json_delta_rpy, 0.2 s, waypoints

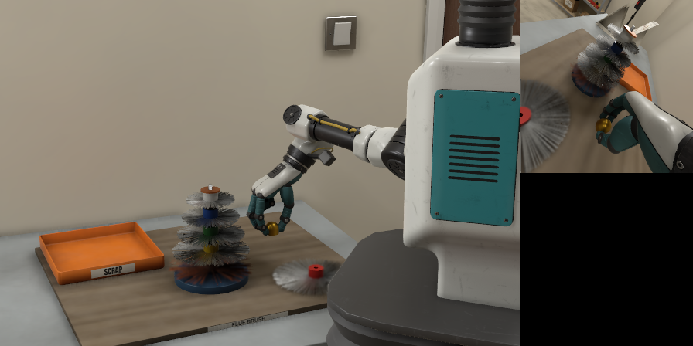R 464 -552 838, 0 1 -100, 77 64 0, 21, tips 16 28 124, 24 65 126, 6 64 125, -10 43 55, -22 42 50. Base. Camera -97 1001 1468, 34 -89 -29, -93 -36 0

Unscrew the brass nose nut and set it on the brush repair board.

{"arm": {"position": {"x": 0.6, "y": -2.2, "z": -35.1}, "rotation": {"roll": -0.5, "pitch": -0.2, "yaw": -0.4}, "grip": 0.07, "thumb": {"thumb_x": 2.3, "thumb_y": 18.5, "thumb_z": -5.8}, "index": {"index_x": -1.7, "index_y": -11.6, "index_z": -3.5}, "middle": {"middle_x": -0.1, "middle_y": -7.0, "middle_z": -2.5}, "ring": {"ring_x": -0.1, "ring_y": 0.2, "ring_z": -0.3}, "little": {"little_x": 0.4, "little_y": 0.0, "little_z": 0.1}}}
